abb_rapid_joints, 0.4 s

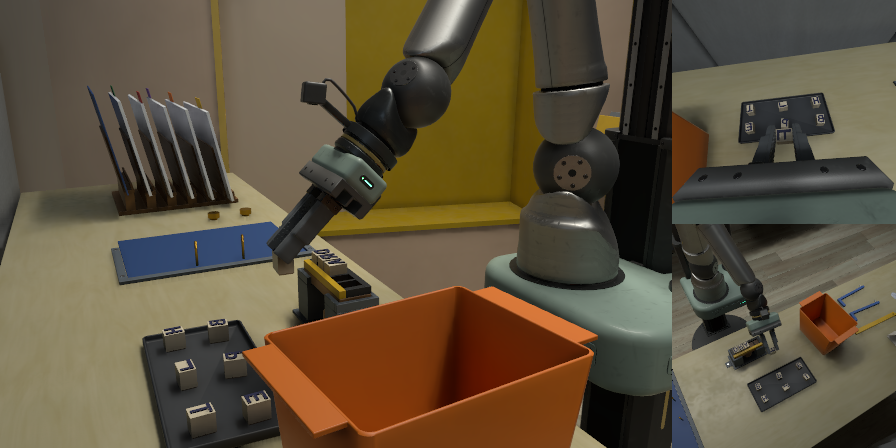R joints -132 -7 -117 137 74 -18 116, 508 65 147, 71 -3 -71, -5 -100 0, 23. Torso joints 382. Camera 703 679 360, -37 -88 -28, -92 39 -2
MoveAbsJ [-132.5,-7.5,-116.6,137.1,74.0,-18.5,115.7], vmax, fine, tool0;
g_MoveTo 22.6;
Set_torso [382.3];

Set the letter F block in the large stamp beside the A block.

MoveAbsJ [-137.2,-7.5,-114.6,136.3,92.2,-33.9,115.3], vmax, fine, tool0;
g_MoveTo 12.7;
